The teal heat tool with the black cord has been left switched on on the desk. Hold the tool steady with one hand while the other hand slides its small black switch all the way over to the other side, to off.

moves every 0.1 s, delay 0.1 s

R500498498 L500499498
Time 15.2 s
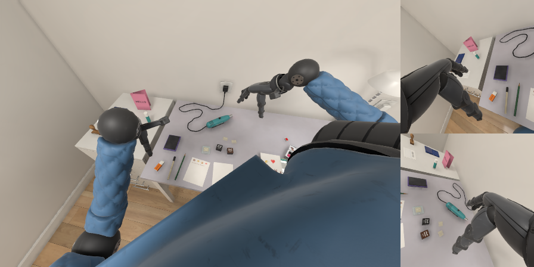C553 R556599360500600500445500583096t517487622i529606624m506607625r482607621e623572289 L450600317500600500555500417096t517513622i529394623m506393625r482393621e440604244

Lt507496501i500497499m500499500
Lt537474501i501488494m500491498r500496499
Lt558443488i503473483m500475493r499487495
Lt553418468i504468476m500466486r497472485
Lt514410453i503475480m500469484r497469480
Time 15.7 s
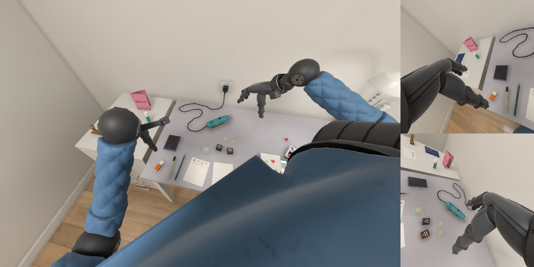C553 R556598360500600500445500583096t517487622i529606624m506607625r482607621e623572289 L451600317500600500555500417091t551492623i530385619m506383623r482389620e440604244

Lt485432461m500478484
Lt481466480m500490492r499492493
Lt490491496m500498498
Lt495504507i500504503m500525515r501512509
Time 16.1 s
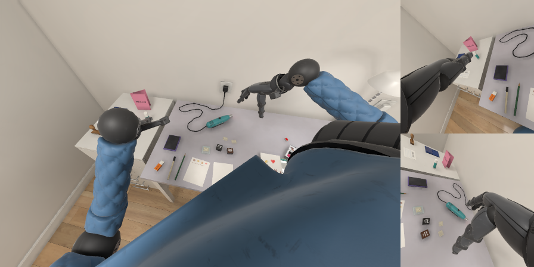C553 R556598360500600500445500583096t517487622i529606624m506607625r482607621e623572289 L451600317500600500555500417029t566402576i533363603m506350605r478359601e440604244

Lt490511514i499512510m500581515r505555520
Lt481516516i497522515m500605476r508595495
Lt475517512i498516510m500582448r507589455
Lt482512506i499510505r503552440
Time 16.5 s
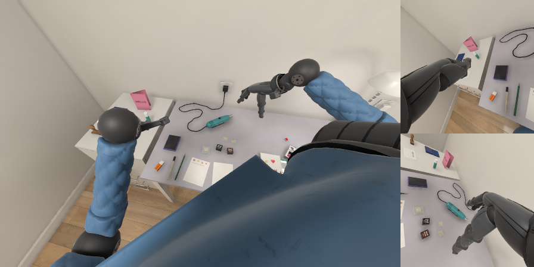C553 R556598360500600500445500583096t517487622i529606624m506607625r482607621e623572289 L451600317500600500555500417000t555410588i531376614m506425620r484411621e440604244

Lt490505501i500502500
Lt497504501i500501500m500501493r500500485
Lt498502501i500499499m500499494r500499495
Li500500499m500499495
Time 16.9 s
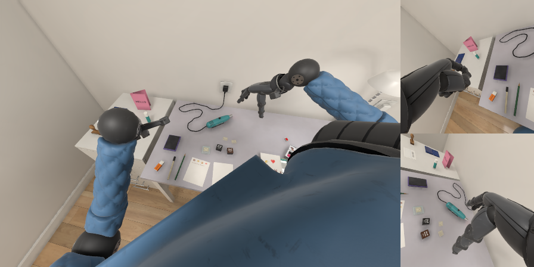C553 R556598360500600500445500583096t517487622i529606624m506607625r482607621e623572289 L451600317500600500555500417000t537421594i529390622m506460570r487463562e440604244

Rr501490501 Lt499501500i500497498
Rr504458495
Rr505436468 Li500496498
Rr504446448
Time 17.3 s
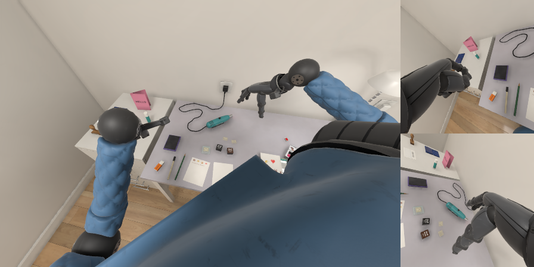C553 R556598360500600500445500583096t517487622i529606624m506607625r483593622e623572289 L451600317500600500555500417000t536423595i529393623m506459564r487462559e440604244

Rr501474452
Rr500495474
Rr500500492
Rr500500497
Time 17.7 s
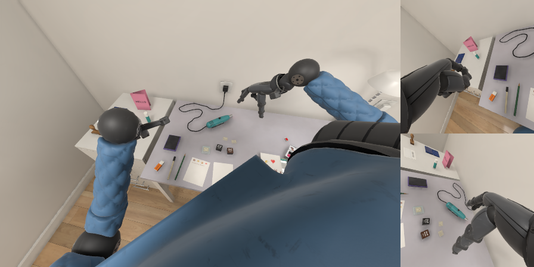C553 R556598360500600500445500583096t517487622i529606624m506607625r487540572e623572289 L451600317500600500555500417000t536423594i529394623m506459564r487462559e440604244

R498498507500500501500t500506502i499494501m500494500 L507497505502505500500e495496504
R495496519499501503500t500511502i499489501m500488500 L520495514503512500500e488491510
R494494526498502504500t500512502i499489501m500488500 L527495520504516500500e484487514
R494494528498502504500t500512500i499489500m500488500 L529495522505518500500e483485515
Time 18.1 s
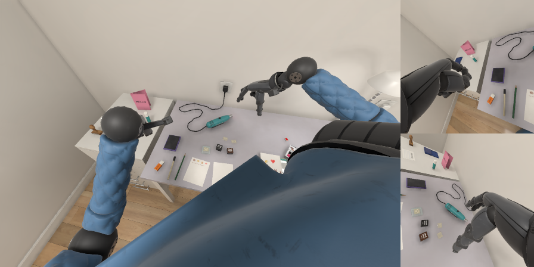C553 R555598365498600499445500584092t517492623i528600625m506602625r487540567e623570293 L455599320500600502548502412000t536423594i529394623m506459564r487462559e438602246

R494493528498501504500t500504500i500498500m500499500 L529494521505518499500e483482515
R494493527498501504500t500517501i499492501m500492500r500500498 L529493520505518499500e484480516
R494493526498502504500t500501500i500498500m500497500r500500501 L530493520505518499500e485478517
R493494527498502504500t500507500i500497500r500500499 L530494521505518500500e487477517
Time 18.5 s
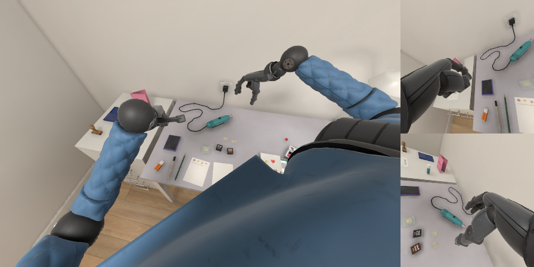C553 R552596377492600495447500585072t517503624i528591625m506593625r487540566e621561303 L468597330501600509522508403000t536423594i529394623m506459564r487462559e430595252

R493494527499501504500t501516498i499491500m500492499r500500498 L529494521505519500500e489475517
R494494527499501504500t500500499i500499500m500498500r500501500 L529494521504519499500e491473517
R494494526498502504500t500494499i500502499m500501500r500500501 L529494521505518499500e493471518
R495493527498502504500 L529493521505518499500e496470518
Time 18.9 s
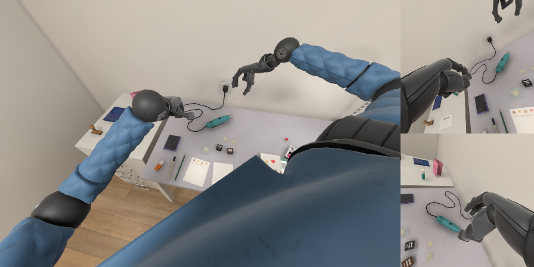C553 R549594390486599491449500586050t517517624i527583625m506585624r487540565e618546313 L481595341504599514495514401000t536423594i529394623m506459564r487462559e426584260

R496493527499502504500 L529493521505518499500e501469517
R494493527499502504500t500497500i500501500 L530493521505518499500e505468517
R493494526498502504500 L530494521505518499500e509468517
R493494526498502504500 L529493521505519499500e514469516
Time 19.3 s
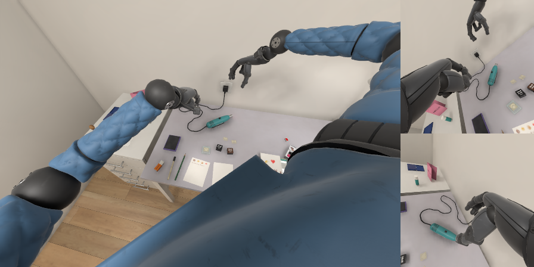C553 R546592403480597489451500587067t517505623i527589624m506589625r487540567e608526323 L494593351509598519469521407000t536423594i529394623m506459564r487462559e426570268

R495495519499501503500 L521493515504514499500e513477511
R497497506 L509496506e508490505
L502498499
L500498497501500500500
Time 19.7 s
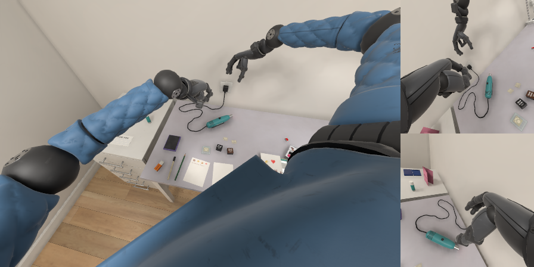C553 R544591411476596487453500588068t517504623i527589624m506589624r487540567e600524329 L503592358513597521452525416000t536423594i529394623m506459564r487462559e430560272

hold
hold
hold
L500498498
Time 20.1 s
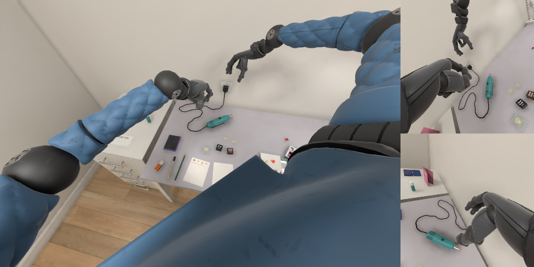C553 R544591411476596487453500588068t517504623i527589624m506589624r487540567e601524329 L503591358513597522452526416000t536423594i529394623m506459564r487462559e430560272

R500496496 L500497497
hold
R500497496 L499498497
hold
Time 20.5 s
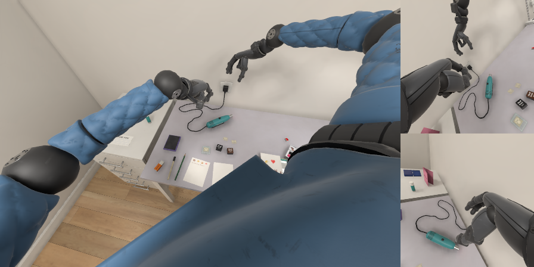C553 R544590411476596487453500588068t517504623i527589624m506589624r487540567e601524329 L503591357513597522452526416000t536423594i529394623m506459564r487462559e430560272

hold
hold
R499500498 L500500498
R499504498e498509502 L500504498e504510500
R500508498e500515502 L500510498e505520500
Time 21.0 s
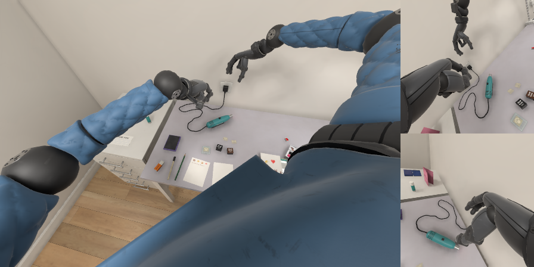C553 R544591410476596487453500588068t517504623i527589624m506589624r487540567e601524329 L503591357513597522452526416000t536423594i529394623m506459564r487462559e429561272

R500514498e500519502 L500515498e505525501
R499517499e499520502 L500517499e504527501
R500521498e499523503 L500521499e504530501
R500523498e499524503 L499523499500500500500e504531501
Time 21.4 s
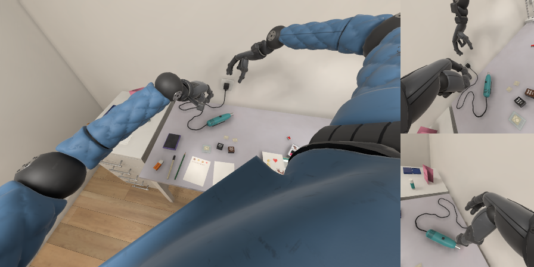C553 R545591409476596487453500588068t517504623i527589624m506589624r487540567e602525328 L504592356513597522452525416000t536423594i529394623m506459564r487462559e431565271

R500522498e499524503 L500523498e503529501
R499519498500500500500e499522503 L500520498e502526502
R499517497e499522502 L500518498e501525503
R500518497e500523502 L499518498e501526503
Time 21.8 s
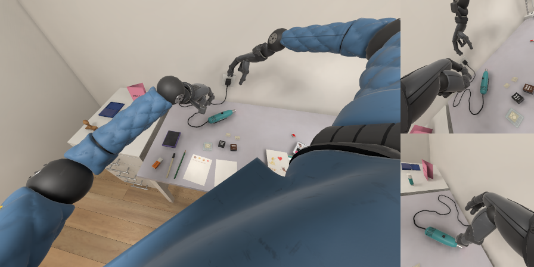C553 R546593408476596487453500588068t517504623i527589624m506589624r487540567e604526327 L505593354513597521452525416000t536423594i529394623m506459564r487462559e433569269

R500519498e500524502 L499519498e501526503
R500520498e499524503 L500520499e502526503
R500520498e499523503 L500521499e502526503
R500518498e500523503 L500519498e501525503
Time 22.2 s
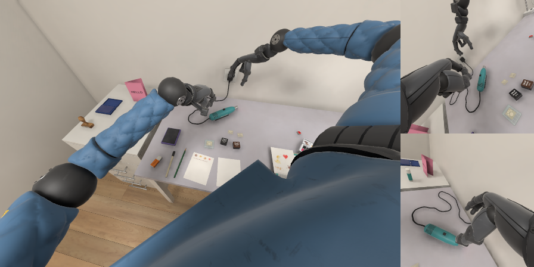C553 R548592405476596487453500588068t517504623i527589624m506589624r487540567e607527324 L506593352513597522452525416000t536423594i529394623m506459564r487462559e434571268

R500518498e500523503 L499518498e501525503
R499517498499500500500e500522503 L499518498e501524503
R500516497e500521502 L500517498e501523504
R500517497500500500500e500522502 L500518499e501524504
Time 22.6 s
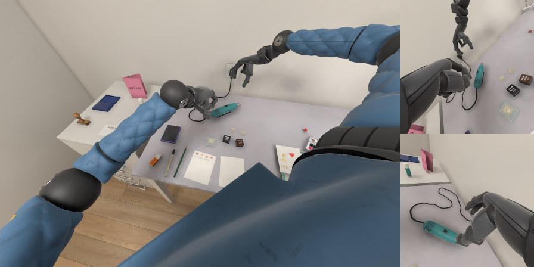C553 R549593403476596486453501588068t517504623i527589624m506589624r487540567e609529322 L508593350513597522452525416000t536423594i529394623m506459564r487462559e436574266

R500518498e500524502 L500519499e501525504
R500518498e500524502 L500518498e501525504
R500518498e500524502 L500518498e501525504
R500518498e501525502 L500519498e501526504
